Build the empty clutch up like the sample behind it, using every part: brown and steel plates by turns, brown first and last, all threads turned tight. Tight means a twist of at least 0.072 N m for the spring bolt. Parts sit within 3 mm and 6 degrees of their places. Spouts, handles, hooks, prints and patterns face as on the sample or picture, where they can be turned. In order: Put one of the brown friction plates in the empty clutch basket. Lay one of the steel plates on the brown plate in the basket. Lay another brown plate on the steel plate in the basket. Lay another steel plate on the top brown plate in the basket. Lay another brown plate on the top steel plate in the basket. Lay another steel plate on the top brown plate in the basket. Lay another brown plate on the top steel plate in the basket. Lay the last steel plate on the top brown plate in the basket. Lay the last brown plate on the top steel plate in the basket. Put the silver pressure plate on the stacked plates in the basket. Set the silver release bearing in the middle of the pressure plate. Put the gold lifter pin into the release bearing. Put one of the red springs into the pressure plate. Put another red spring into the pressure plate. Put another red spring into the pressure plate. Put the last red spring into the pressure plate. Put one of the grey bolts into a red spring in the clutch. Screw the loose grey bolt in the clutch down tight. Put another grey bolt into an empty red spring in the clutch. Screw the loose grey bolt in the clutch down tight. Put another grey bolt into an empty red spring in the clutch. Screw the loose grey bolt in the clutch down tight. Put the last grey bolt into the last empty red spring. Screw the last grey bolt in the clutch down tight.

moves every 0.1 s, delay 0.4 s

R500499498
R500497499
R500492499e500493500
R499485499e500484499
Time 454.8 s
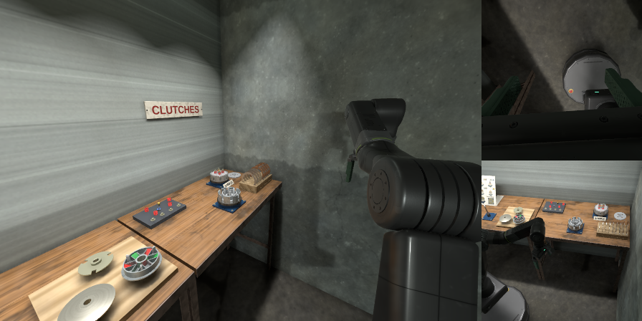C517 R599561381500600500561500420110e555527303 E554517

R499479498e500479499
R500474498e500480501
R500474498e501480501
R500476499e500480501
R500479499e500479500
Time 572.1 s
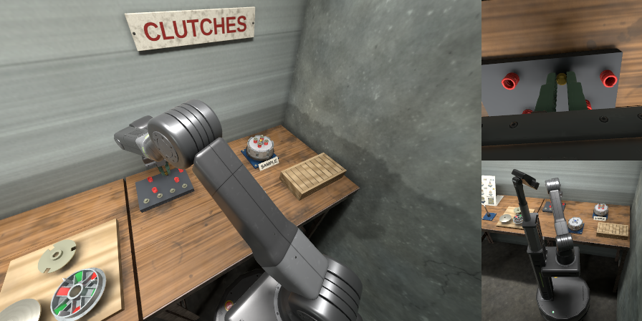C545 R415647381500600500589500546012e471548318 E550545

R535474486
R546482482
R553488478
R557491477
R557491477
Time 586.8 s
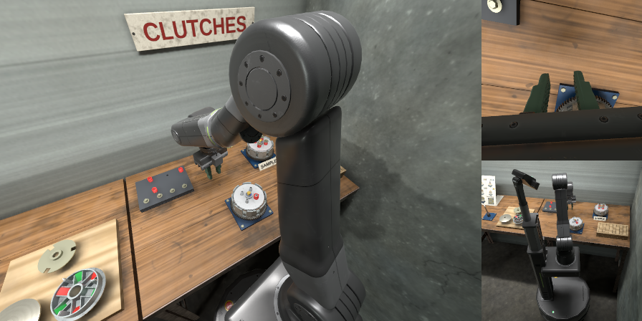C545 R467630365500600500573500568030e508516299 E550545

R453512527
R459512524
R473509516
R488506507
R497502502
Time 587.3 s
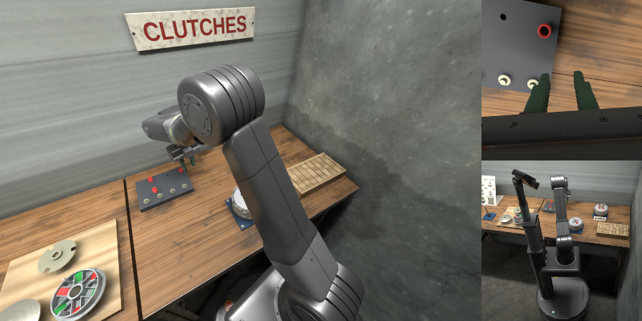C545 R439637381500600500573500568030e488531314 E550545

hold
hold
hold
hold
hold
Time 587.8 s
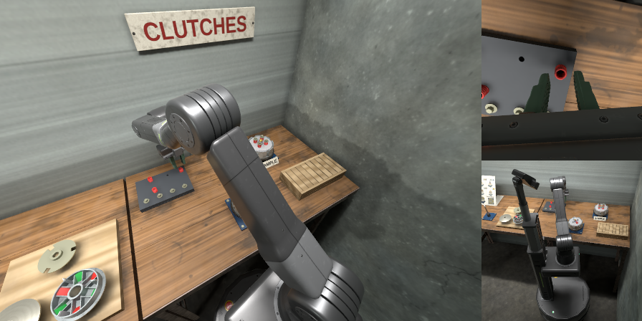C545 R429641387500600500573500568030e479542320 E550545

R502499500
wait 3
R501501499
R501504498
R501508497
R501510498499500499500
R501510499
R501509499500500500500
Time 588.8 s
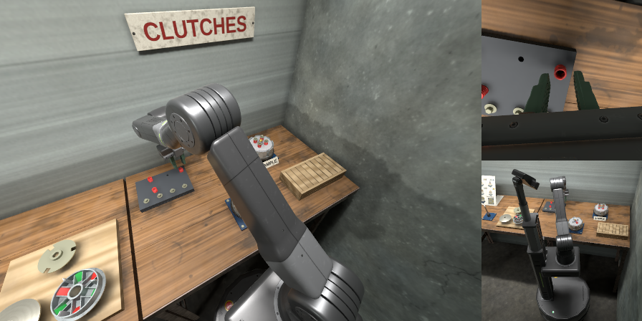C545 R429642387500600500573500568030e479541320 E550545

R502505499
R501502500
R501501500
hold
hold
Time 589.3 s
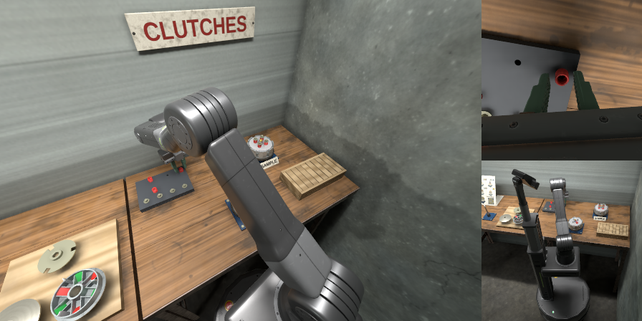C545 R429647386500600499573500568030e478543321 E550545

R501499500500500500470
hold
hold
hold
hold
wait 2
